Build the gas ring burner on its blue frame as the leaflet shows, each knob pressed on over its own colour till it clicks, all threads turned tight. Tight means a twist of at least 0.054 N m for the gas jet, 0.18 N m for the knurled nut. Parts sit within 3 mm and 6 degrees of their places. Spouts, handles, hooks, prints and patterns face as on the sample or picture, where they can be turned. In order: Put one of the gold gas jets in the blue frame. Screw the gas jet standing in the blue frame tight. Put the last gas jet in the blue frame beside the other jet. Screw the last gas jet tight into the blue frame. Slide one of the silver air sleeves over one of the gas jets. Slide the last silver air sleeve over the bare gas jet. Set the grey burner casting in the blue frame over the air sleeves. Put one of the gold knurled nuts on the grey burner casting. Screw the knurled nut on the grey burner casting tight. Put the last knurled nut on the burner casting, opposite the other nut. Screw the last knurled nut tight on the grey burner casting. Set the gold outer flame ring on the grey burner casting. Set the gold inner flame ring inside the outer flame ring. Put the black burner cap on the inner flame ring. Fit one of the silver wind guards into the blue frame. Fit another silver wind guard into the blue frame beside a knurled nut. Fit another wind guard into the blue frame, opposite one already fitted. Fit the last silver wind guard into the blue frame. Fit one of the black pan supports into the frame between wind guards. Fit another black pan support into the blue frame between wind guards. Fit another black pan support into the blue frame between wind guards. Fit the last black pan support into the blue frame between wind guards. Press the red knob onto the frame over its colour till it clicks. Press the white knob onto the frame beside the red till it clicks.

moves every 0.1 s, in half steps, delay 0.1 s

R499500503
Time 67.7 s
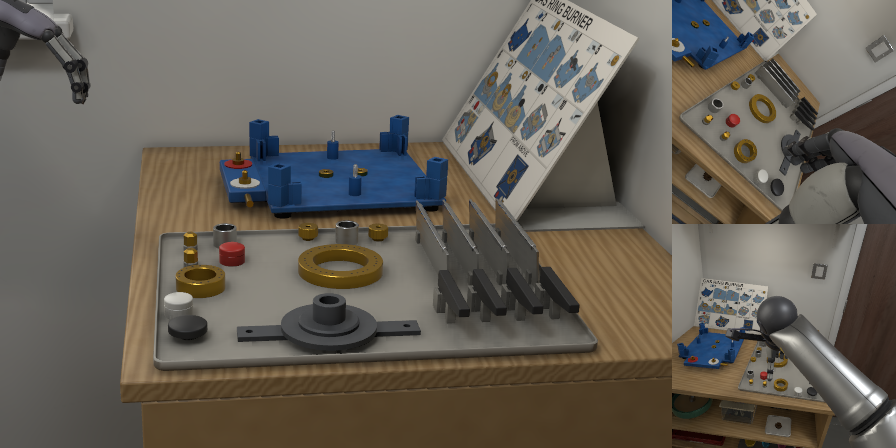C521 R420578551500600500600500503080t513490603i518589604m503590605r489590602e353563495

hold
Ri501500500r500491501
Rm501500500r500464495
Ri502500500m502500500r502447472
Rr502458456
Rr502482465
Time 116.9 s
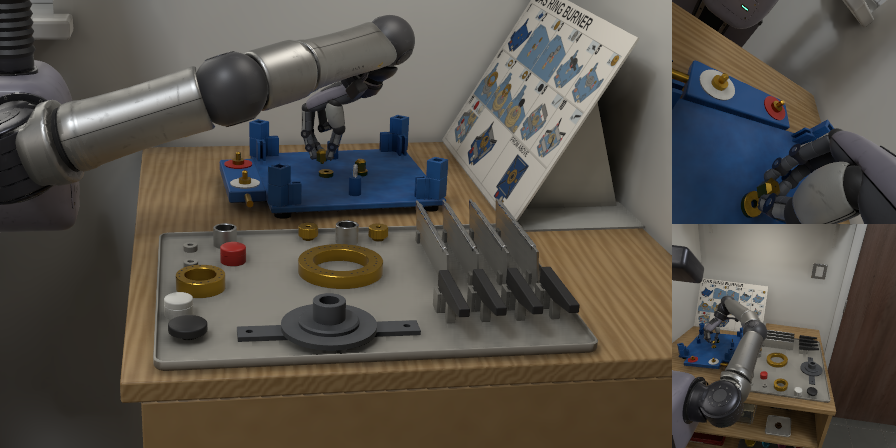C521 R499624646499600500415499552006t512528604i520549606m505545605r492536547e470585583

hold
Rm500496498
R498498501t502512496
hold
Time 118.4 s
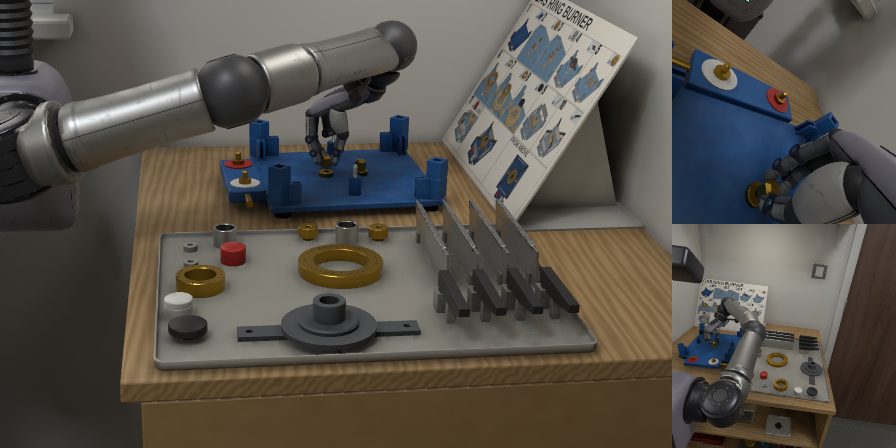C521 R500626646500600500415500553006t512528604i521549606m505545605r492536547e470586584

R498508501
R498506501
Rt503513496i498490496
hold
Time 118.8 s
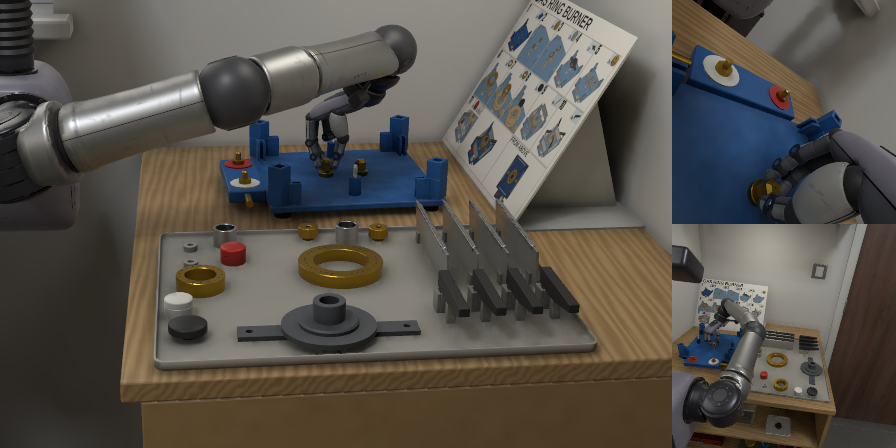C521 R500627646500600500415500553006t512528604i521549606m505545605r492536547e471586584

Rt504514495i497489496
Rt504516494m500495497
Rt504517494i497488495
R497500499500518500500
R497500499500550500500t504516495m500495498e501496445
R499500498500588500500
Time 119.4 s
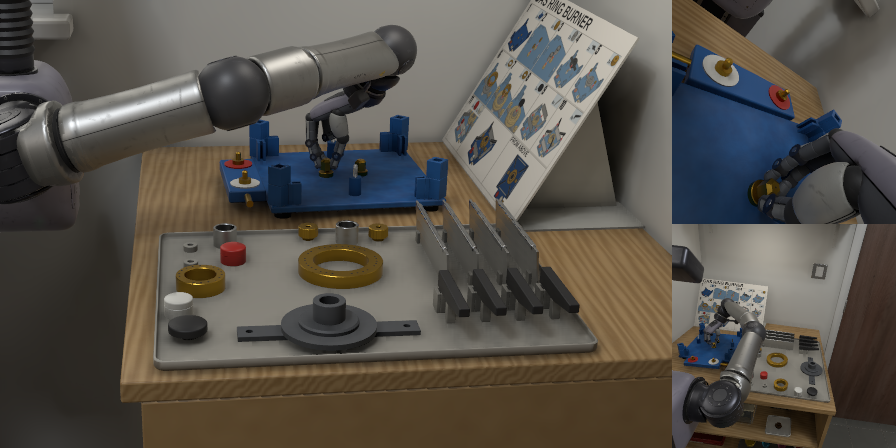C521 R500627646500600500418500557006t512528604i520548606m505545605r492536547e471586581

R499498498500616500500
R499498498500634500500
R499498498500640500500
R497498499503642501500
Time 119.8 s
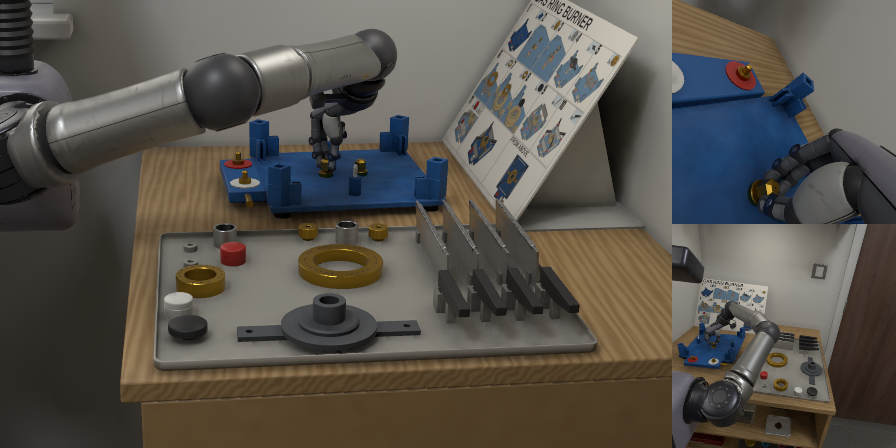C521 R500627646500600499469502595006t512528604i520548606m505545605r492536547e466577564

R496498500503642501500
R494500501503644501500
R494500501502644499500i498490496
R493498499502638499500
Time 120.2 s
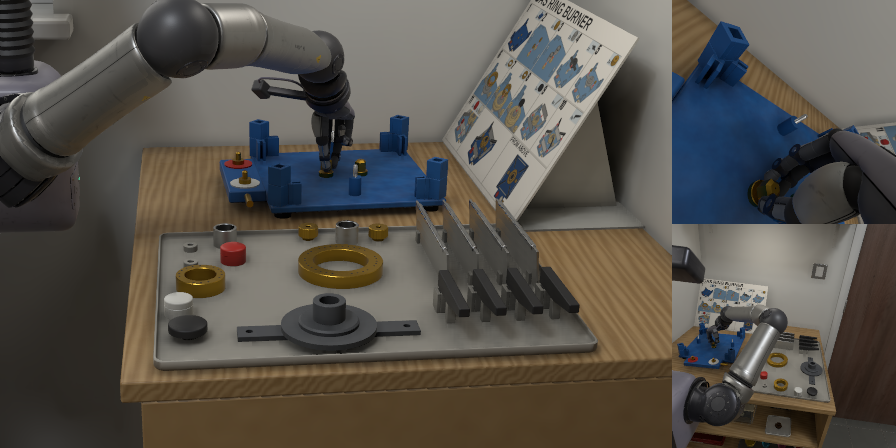C521 R500627646499600499539501592006t511527605i520547605m505545605r492536547e455561565

R495498498501628497500t507516494
R497496497501600497500
R497496499501560497500t509515494i497490496m499492496
R498496501501528497500
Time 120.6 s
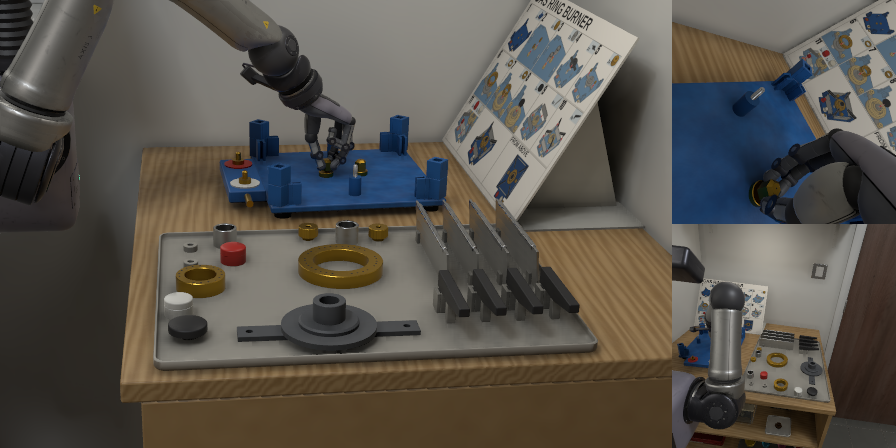C521 R500627645499600500592501538006t510528604i521548605m505547605r492536547e429543597

hold
Rt506515495m500495498
hold
Rt504512497i498491497m500497499
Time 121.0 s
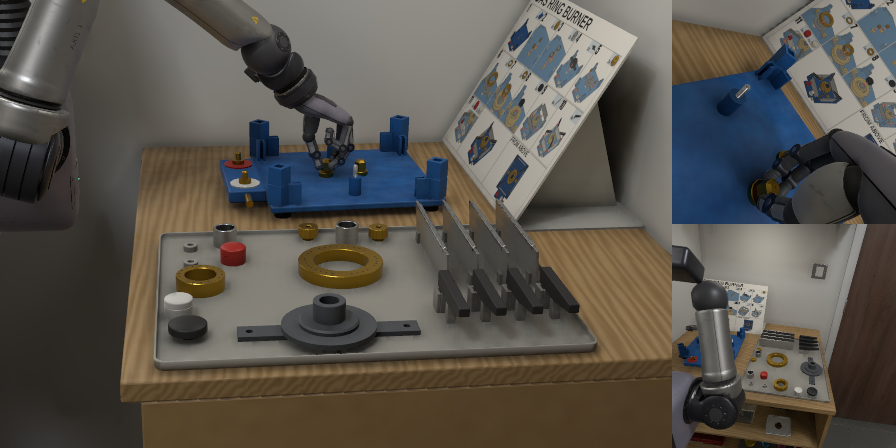C521 R500627645500600500595500531006t513528604i520548606m505544605r492536547e427543599

R495498504500496500500t501504499i499497499m500499499
R496498506500490500500t500499500i500501500m500501500
R496498506500468500500t500498500i500502500m500502500
R496498506500444500500t501497500i500503500m500503500
R495500504501418502500t501496500i500504500m500504500
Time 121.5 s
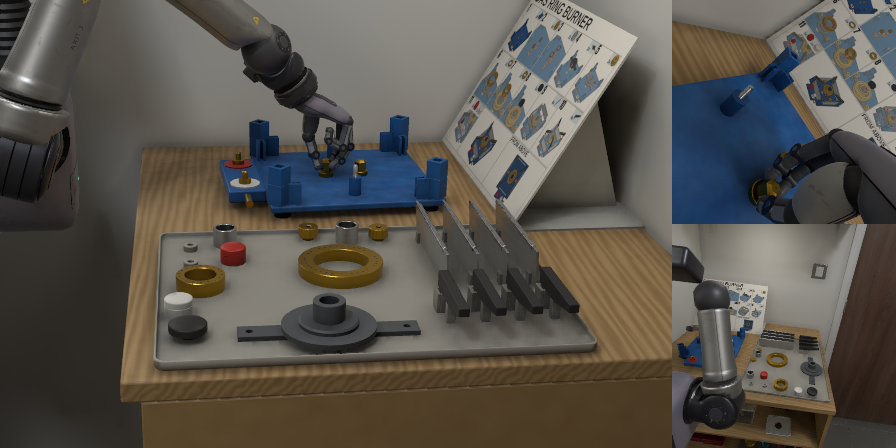C521 R500627646500600500591500540011t512526604i520551606m505547605r492536547e432544593

R497500503500404500500t500489500i500512499m500516499r500499504
R498498501500404500500t500486500i500515499m500523498
R503498501502416499500t500490500m500520499r500499505
R510498513502442499500m500507500r500499504
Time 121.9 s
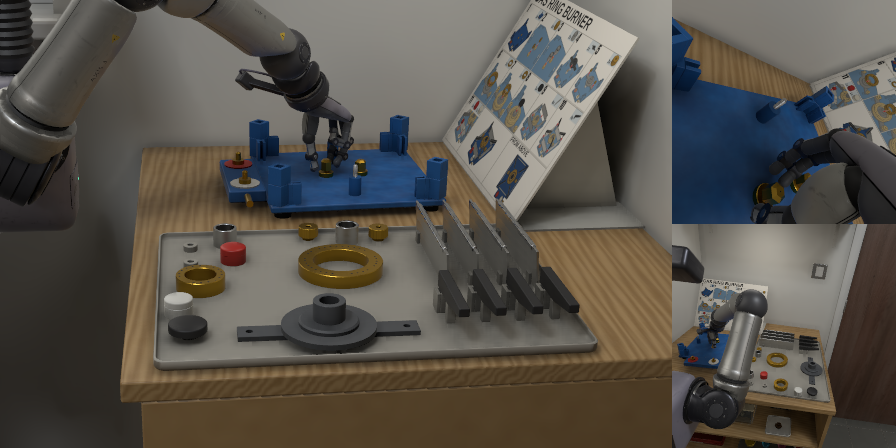C521 R499627646499600499559501581039t513514605i520564605m505566604r492535551e450555569

R514500527m500499501r500499504
R508500534m500496501
R498500531
R493500525
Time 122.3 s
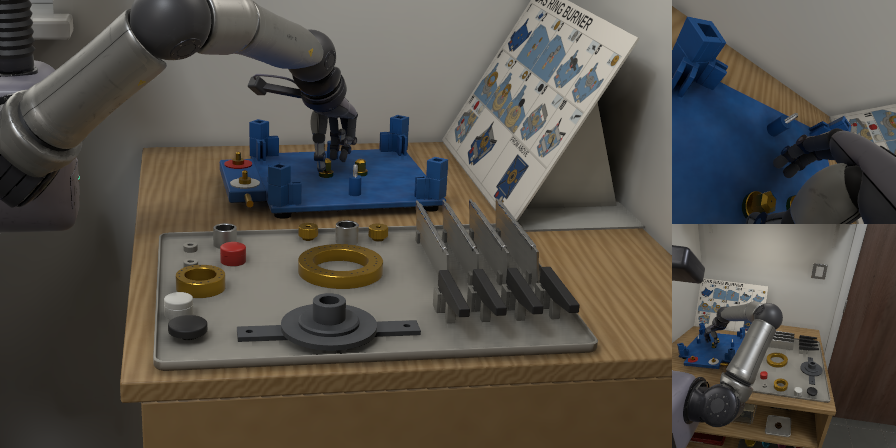C521 R501627649500600500542500591044t513511604i520568605m505569605r492534555e455561568

R495498524e505502517
R502498525t501504500e507506517
R508500525t501506500
R517500519t499508500
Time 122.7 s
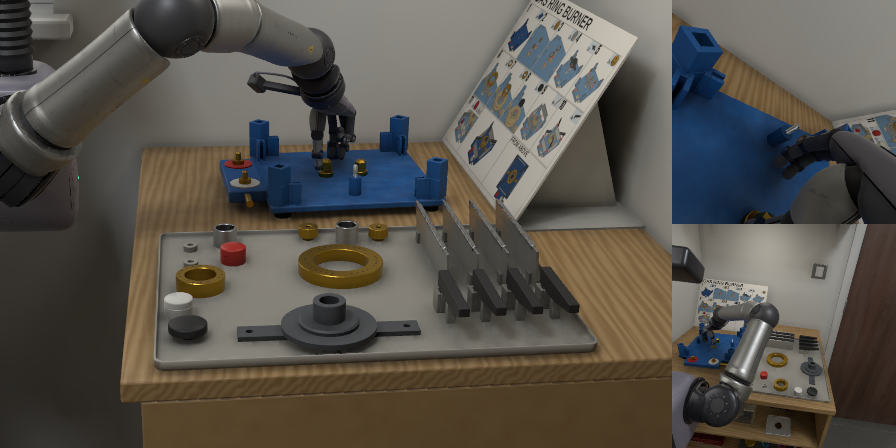C521 R500627653499600500542500591049t514506605i520568605m505567605r492534555e457561571

R524500510t498508500
R527500497t496507500
R527500486t494504499
R517500478
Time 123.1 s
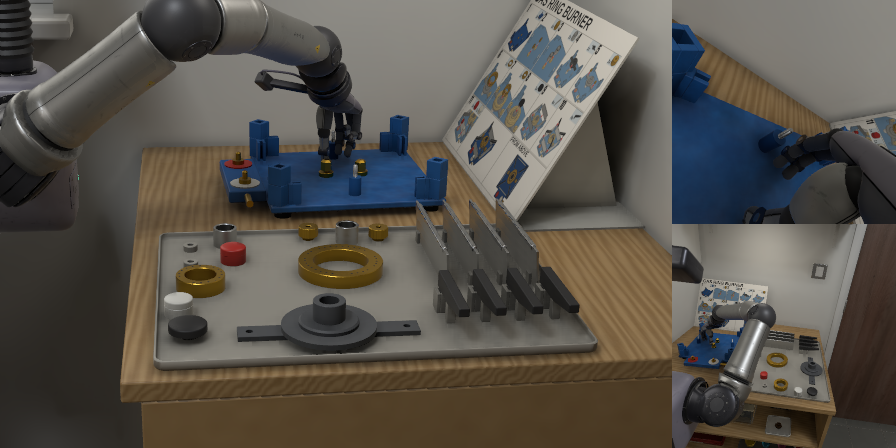C521 R504627655499600500542500591039t515516605i520568605m505567605r492534555e458563572

R504500474t496498500
R489498479t499496500
R480498484t501496500
R477498492t502495500
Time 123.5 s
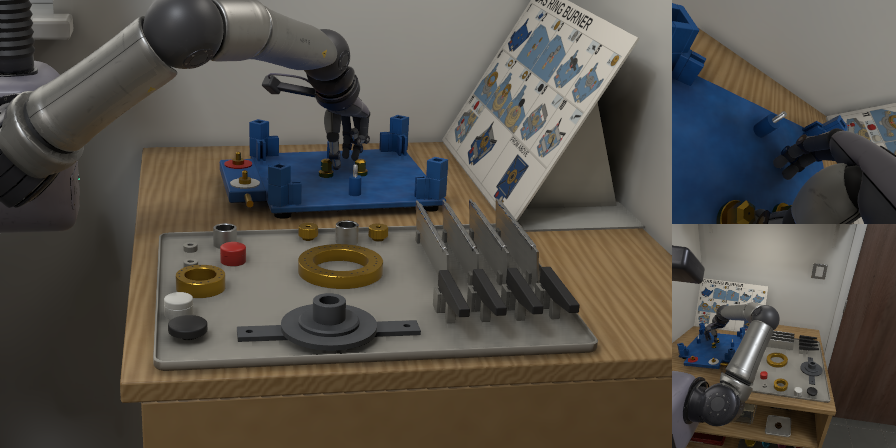C521 R505627651500600500542500591040t510515604i520568605m505567605r492534555e458564569

R476500499t503496501
R477500508t504497501
R479498513t505499501
R484500520t506501500
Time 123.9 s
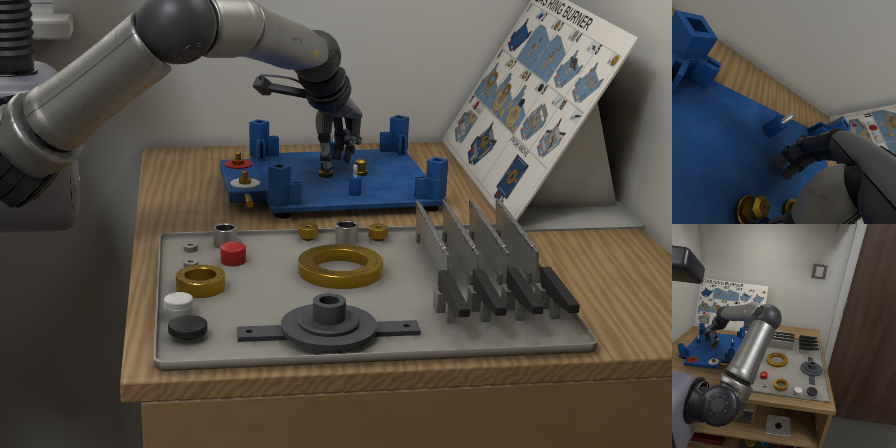C521 R502627650500600500542500591047t510508605i520568605m505567605r492534555e456561568

R490498524
R500498526t504504500
R508498525t502506500
R516500517
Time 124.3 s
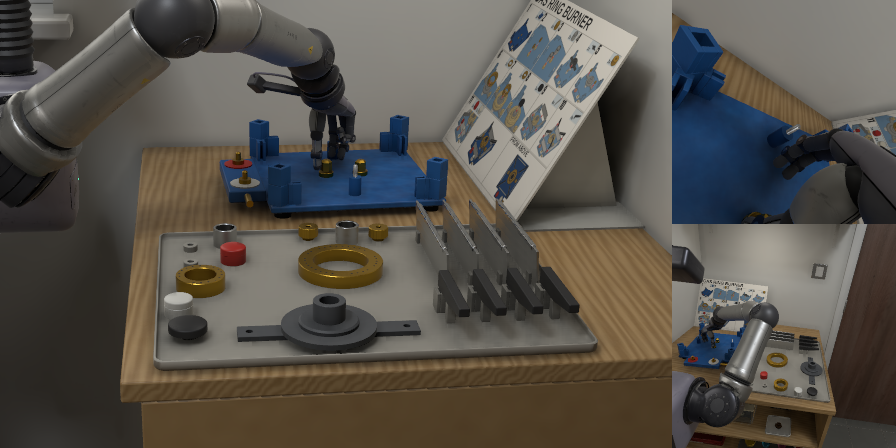C521 R500627653500600500542500591048t515506605i520568605m505567605r492534555e456561571

R523500508t498506500
R524502496
R525500487t496502500
R517500478t495500500
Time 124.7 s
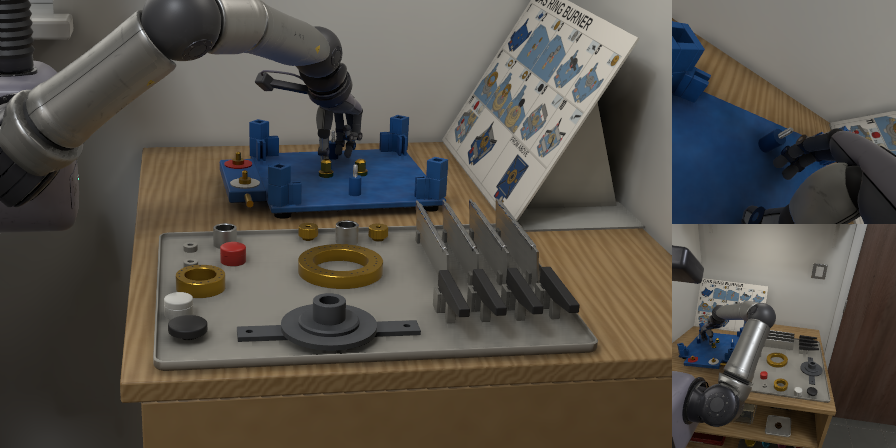C521 R504627655500600500543500591040t518515605i520568605m505567605r492534555e458563572

R506500473t494497500
R492500475t495496500
R480500483t497494500
R475500491t499493500
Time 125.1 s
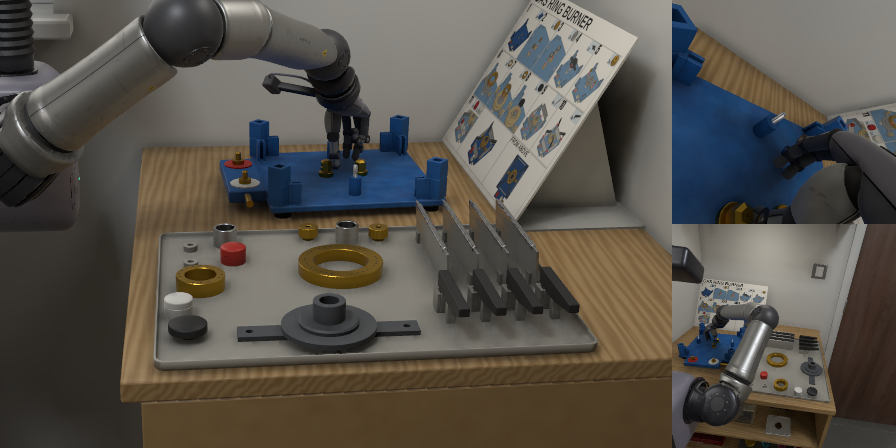C521 R505627651500600500542500591039t511516604i520568605m505567605r492534555e457563569

R475498498
R482498503t503495500
Rt504497500
Rt505499500
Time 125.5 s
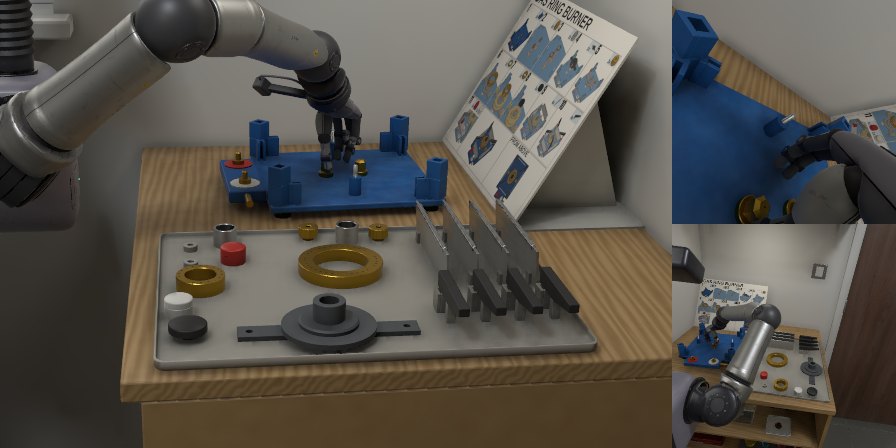C521 R502627650500600500542500591046t508508604i520568605m505567605r492534555e456562568

Rt505501500
Rt505502500
Rt505503500
Rt504504500
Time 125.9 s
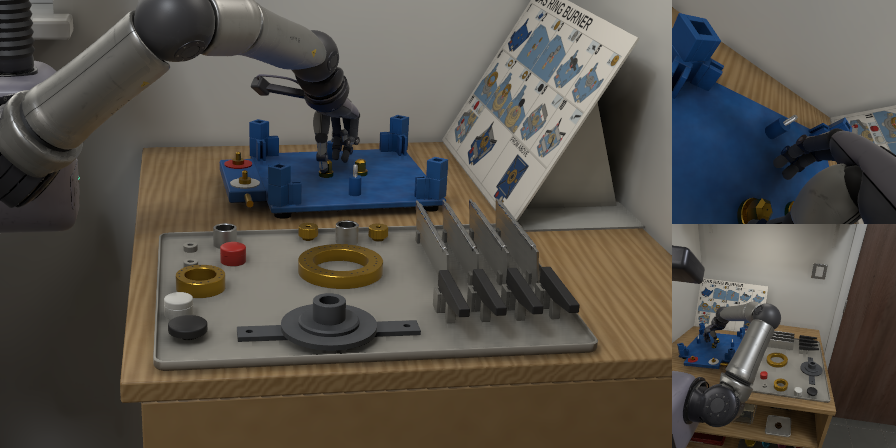C521 R502628650500600500542500591048t512507604i520568605m505567605r492534555e456561568

R495498504t503505501
R492498508
R488498514t502506500
R491498519t502506500
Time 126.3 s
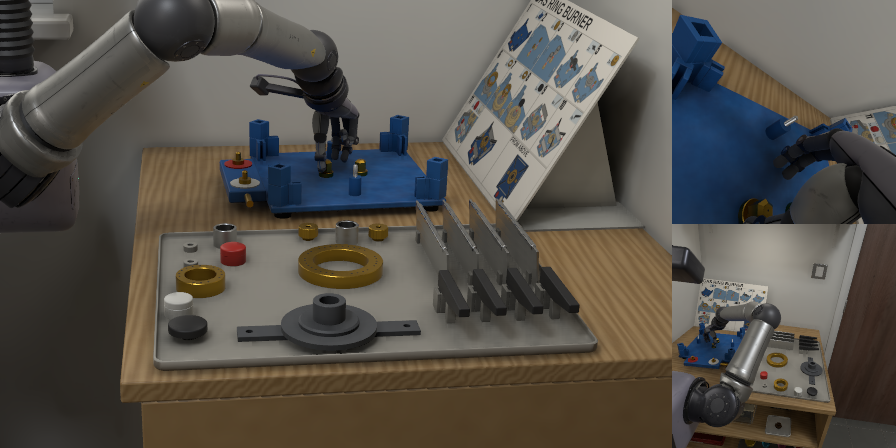C521 R501627651500600500542500591047t513508605i520568605m505567605r492534555e456561569

R497498523t501507500
R506498524
R513500521t499506500
R521500513t498505499
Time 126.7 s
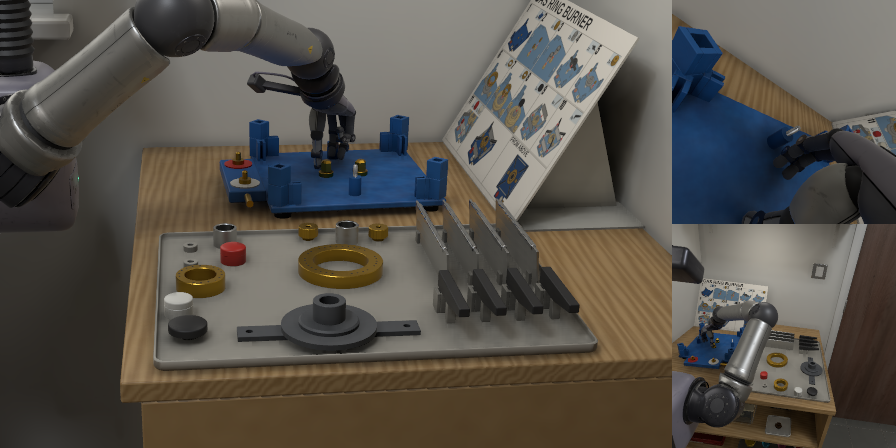C521 R500627654500600500542500591044t516511605i520568605m505567605r492534555e456561571

R523500503t497503499
R525500494t496501500
R520500485t498497500
R510500476t498495500e506510478
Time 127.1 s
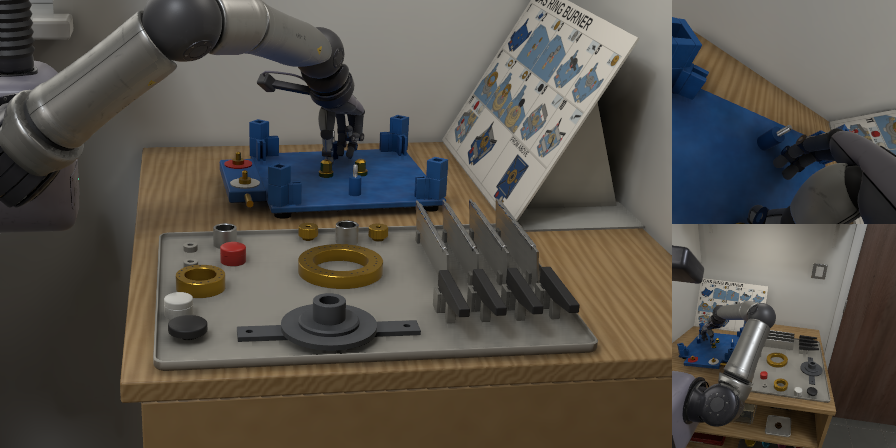C521 R504627655499600500542500591038t514516604i520568605m505567605r492534555e458563573

R498500475
R485500480t500496500
R477500488t500495501
R474498496t501495501
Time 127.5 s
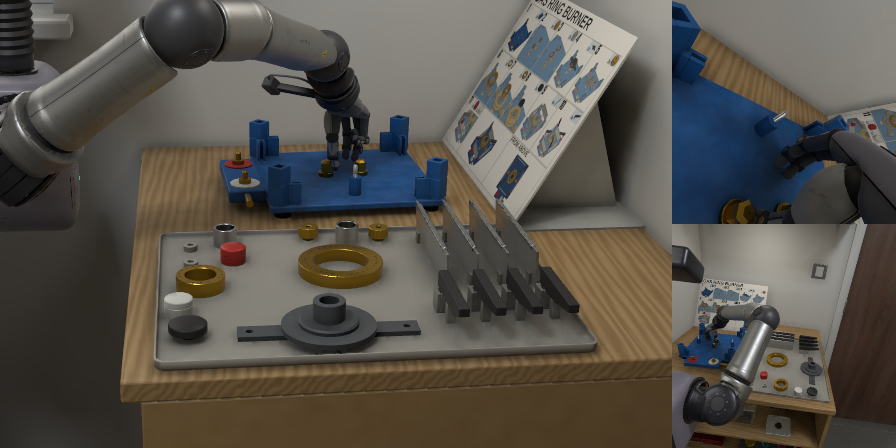C521 R505628651500600500542500591040t511514604i520568605m505567605r492534555e458564569

R475498502t503495501
R478498509
R483498516t505499500
R487500521t505501500
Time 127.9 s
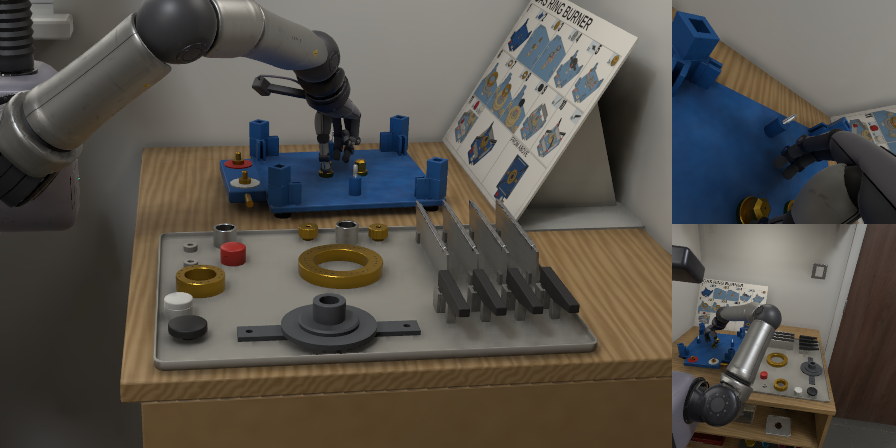C521 R501628651500600500542500591048t510507605i520568605m505567605r492534555e456561569

R494498522t505504500
R503498523t504506500
R511498521t502507499
R519500514t500507499
